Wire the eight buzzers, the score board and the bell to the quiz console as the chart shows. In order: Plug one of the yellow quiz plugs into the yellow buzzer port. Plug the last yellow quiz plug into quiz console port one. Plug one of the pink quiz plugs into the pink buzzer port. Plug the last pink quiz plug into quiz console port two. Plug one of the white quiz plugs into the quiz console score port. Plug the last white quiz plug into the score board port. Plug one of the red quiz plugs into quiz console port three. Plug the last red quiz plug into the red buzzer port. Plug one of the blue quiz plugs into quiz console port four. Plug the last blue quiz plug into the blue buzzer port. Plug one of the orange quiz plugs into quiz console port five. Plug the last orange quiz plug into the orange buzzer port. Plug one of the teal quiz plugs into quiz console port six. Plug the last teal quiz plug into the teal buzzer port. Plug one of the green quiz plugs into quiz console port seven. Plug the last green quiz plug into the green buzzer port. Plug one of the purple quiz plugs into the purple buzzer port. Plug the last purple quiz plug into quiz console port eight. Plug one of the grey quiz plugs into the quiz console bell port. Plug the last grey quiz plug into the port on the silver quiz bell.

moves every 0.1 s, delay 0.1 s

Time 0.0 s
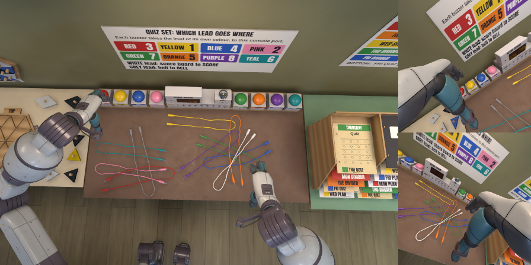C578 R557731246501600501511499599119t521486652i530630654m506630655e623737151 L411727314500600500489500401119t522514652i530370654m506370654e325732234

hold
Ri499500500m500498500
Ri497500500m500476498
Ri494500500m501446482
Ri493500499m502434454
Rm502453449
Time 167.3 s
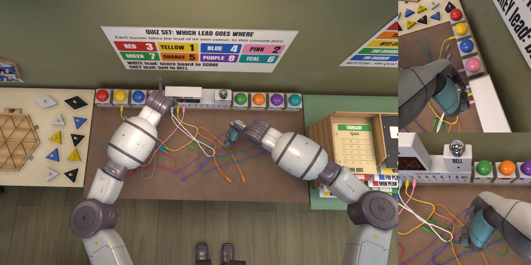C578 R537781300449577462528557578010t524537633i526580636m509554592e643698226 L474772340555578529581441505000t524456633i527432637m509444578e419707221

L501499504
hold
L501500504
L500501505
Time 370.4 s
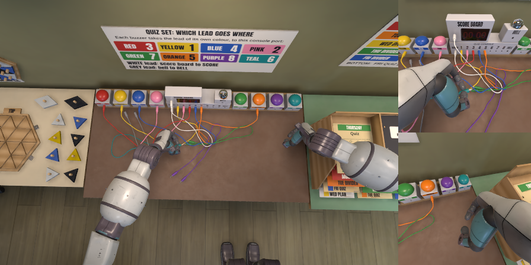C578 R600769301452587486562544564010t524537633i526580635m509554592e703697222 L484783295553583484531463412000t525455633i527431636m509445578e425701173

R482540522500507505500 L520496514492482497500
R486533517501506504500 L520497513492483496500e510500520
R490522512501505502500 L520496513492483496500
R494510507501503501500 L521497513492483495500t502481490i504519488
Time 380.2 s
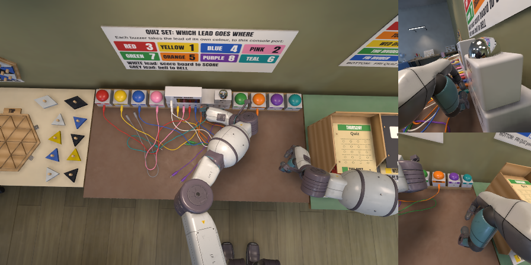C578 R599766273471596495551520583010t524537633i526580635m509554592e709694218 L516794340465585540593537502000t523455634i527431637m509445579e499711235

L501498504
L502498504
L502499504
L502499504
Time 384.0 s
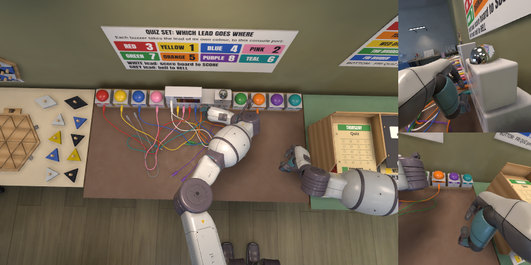C578 R599766273471595495551520583010t524537633i526580635m509554592e709694218 L518789337465585541593537502010t523464633i526419636m509446586e495708235

L493481465499502498500m500499505e461481490
L493483460499504496500e454482484
L495488458499506494500e454487481
L496491465499506494500e461489482
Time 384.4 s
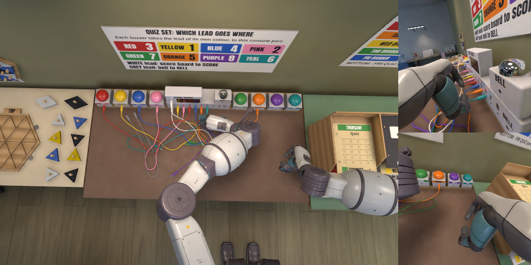C578 R599766273471595495551520583010t524537633i526580635m509554592e709694218 L516782323471586542594533498010t524464633i526420636m509446592e478701229

L497496475499505495500
L499499487
hold
hold
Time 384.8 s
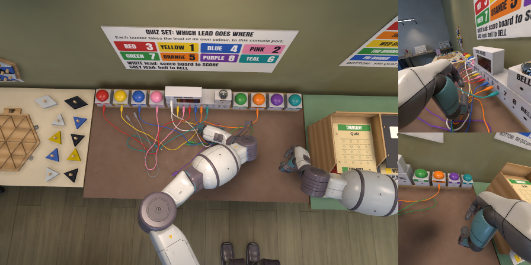C578 R599766273471596495551520583010t524537633i526580635m509554592e709694218 L516780314478587543596528492010t524464633i526420636m509445592e471699225

hold
hold
L493499498500504499500
L487499497500508499500
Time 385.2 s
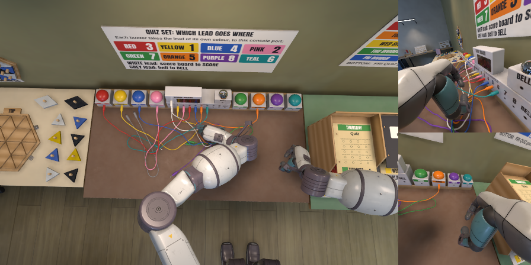C578 R599766273471595495551520583010t524537633i526580635m509554592e709694218 L516780314479588543596528491010t524464633i526420636m509445592e469699224

L477498495500513498500
L474497493500517497500e459486472
L469496492499519497500e453483465
L469496491499520497500e454485461
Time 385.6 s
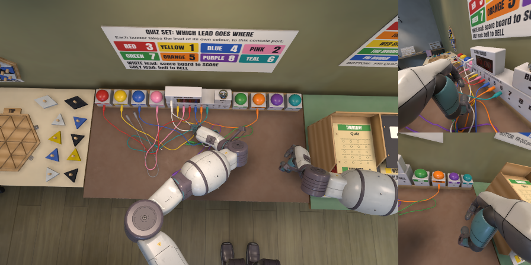C578 R599766273471595495551520583010t524537633i526580635m509554592e709694218 L506779312490588546592525471010t524464633i526420636m509445592e454694214

L469497492499520496500e454488457
L469497492499520496500e457489455
L469497492499520496500e460490454
L469496492499520497500e464490454
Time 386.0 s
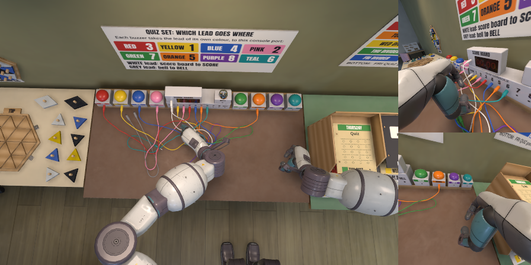C578 R599766273471595495551520583010t524537633i526580635m509554592e709694218 L496778309504589545583521449010t524464633i526420636m509445592e438689197

L469499492499520497500e467493453
L470499493499520497500e472494456
L469501493498520496500e476494459
L470501493498520497500
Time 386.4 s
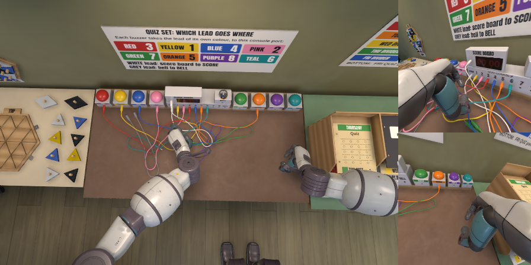C578 R599766273471595495551520583010t524537633i526580635m509554592e709694218 L484778305521590538565517426010t524464633i526420636m509445592e427686180

L470501494498520497500
L470503493497520497500
L470504494497520497500
L472504494498519498500
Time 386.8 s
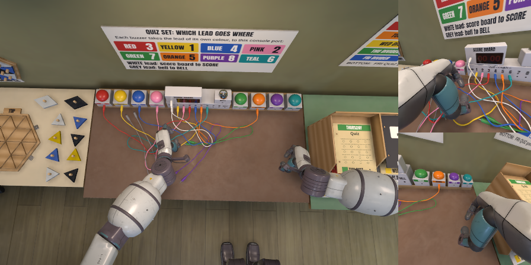C578 R599766273471596495551520583010t524537633i526580635m509554592e709694218 L473779302533590527542512410010t524464633i526420636m509445592e422684169

L479503496498515498500
L486502498499510498500
L491502499499507499500e501491502
L494505497498507499500e503489506
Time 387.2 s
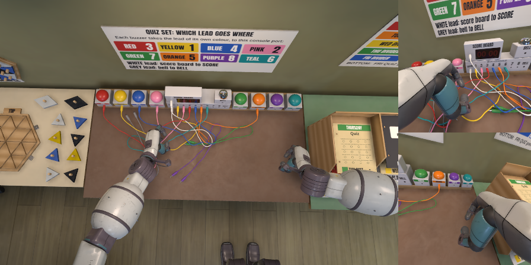C578 R599766273471596495551520583010t524537633i526580635m509554592e709694218 L466780300539590520527510404010t524464633i526420636m509445592e421679168

L495504497498507499500e505484510
L492500499499506499500e507478514
L488502501499505501500e503492505
L488503501499505501500e497513495
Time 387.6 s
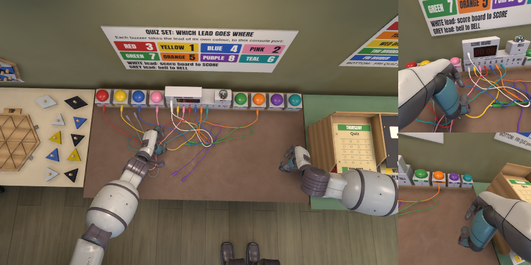C578 R599766273471596495551520583010t524537633i526580635m509554592e709693218 L464781299541590516520508402010t524464633i526420636m509445592e423674172

L488505497499507500500e493526487
L488503497499508499500
L489500498500508499500
L487504497499510500500
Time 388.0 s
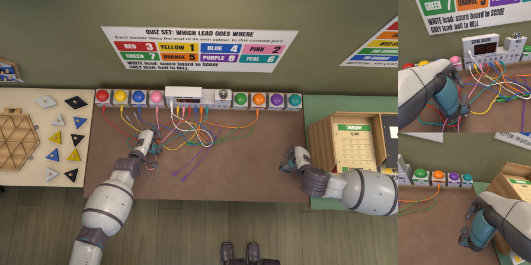C578 R599765273471596495551520583010t524537633i526580635m509554592e709693218 L459782299542590511511507401010t524464633i526420636m509445592e421683168

L481507496498514500500
L476508496497518499500
L474510495497519499500
L474511495497519499500
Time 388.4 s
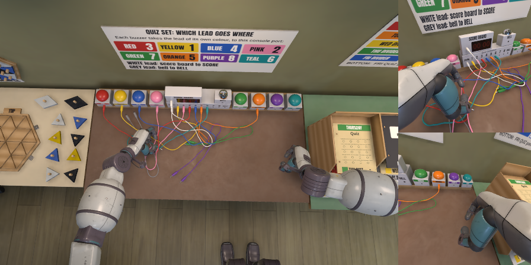C578 R599766273471596495551520583010t524537633i526580635m509554592e709694218 L450786296543590497487503401010t524464633i526420636m509445592e422692169

L473512495497519500500e512522521
L475515495498517500500e514525521
L479517495498512501500e512524516
L485514496499506501500e508517510
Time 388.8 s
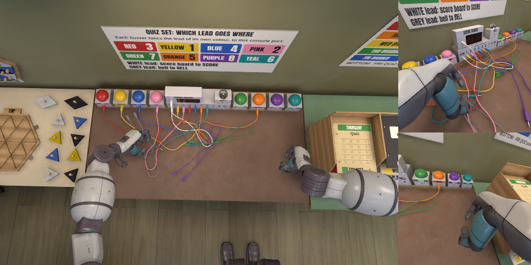C578 R599766273471596495551520583010t524537633i526580635m509554592e709693218 L440791294541590486465501406010t524464633i526420636m509445592e427701177

hold
hold
L501500500499500500500
hold
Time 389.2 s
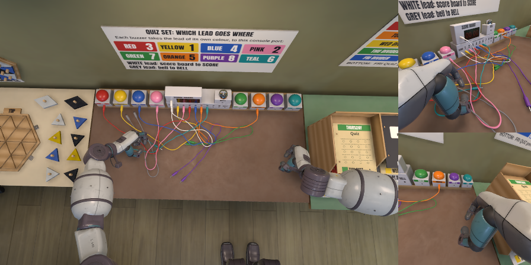C578 R599766273471596495551520583010t524537633i526580635m509554592e709693218 L438793293541590484463500407010t524464633i526420636m509445592e428703178

hold
hold
hold
L499499500
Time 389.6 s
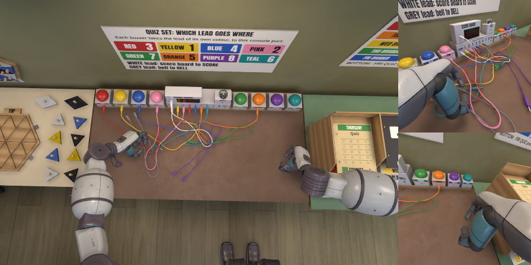C578 R599766273471596495551520583010t524537633i526580635m509554592e709693218 L438793293541590484463500407010t524464633i526420636m509445592e428703178

hold
hold
hold
L510502499500501500500
L521504497500502500500
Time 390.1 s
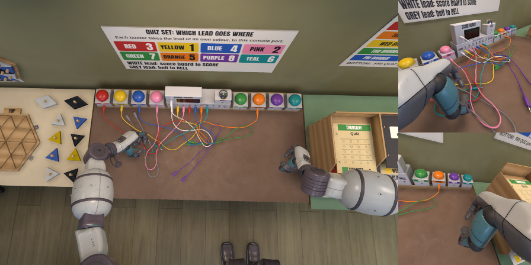C578 R599766273471596495551520583010t524537633i526580635m509554592e709693218 L439793293541590483463500407010t524464633i526420636m509445592e428703178

L531506496500503500500
L534506496501503500500
L536508496501504500500
L532510496500503500500e500499500
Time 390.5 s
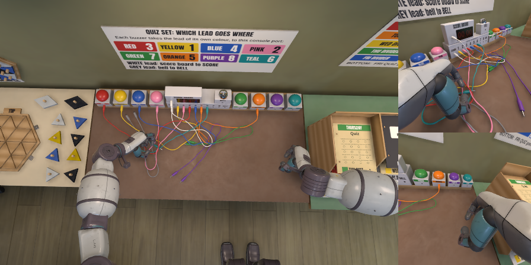C578 R599766273471596495551520583010t524537633i526580635m509554592e709693218 L452796291540590482459500409010t524464633i526420636m509445592e427703176

L522514497500502500500
L511518499
L504520500
L500520501
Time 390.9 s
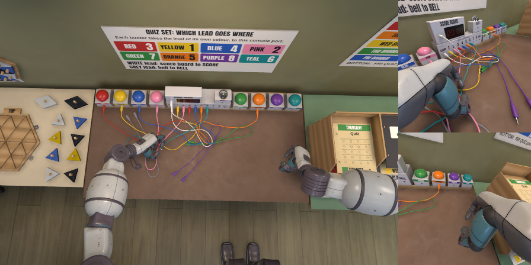C578 R599766273471596495551520583010t524537633i526580635m509554592e709693218 L458803291539590481457500410010t524464633i526420636m509445592e428706178

L495513503
L492507506
L490502508i500501500
L489501508
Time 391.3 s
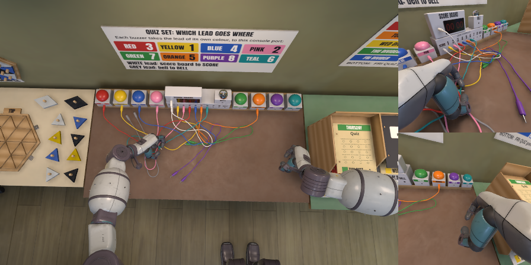C578 R599766273471596495551520583010t524537633i526580635m509554592e709693218 L456806293540590482457500410010t524463633i526420636m509445592e431709181

L487501508
L488502508i499501499m500500501
L492506505
L495509502
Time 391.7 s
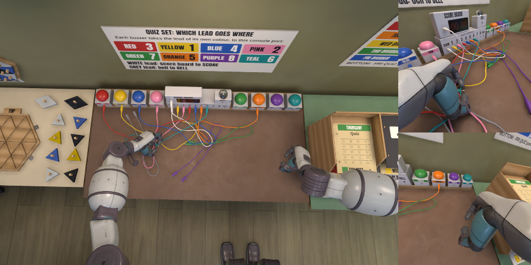C578 R599766273471596495551520583010t524537633i526580635m509554592e709693218 L452806296540590482457501410010t524463633i526419635m509446593e433711184

L497509500t500501500i500502499
Li500501500
Lt500498499i500503499m500500499
Lt501495498i501505498m500501496
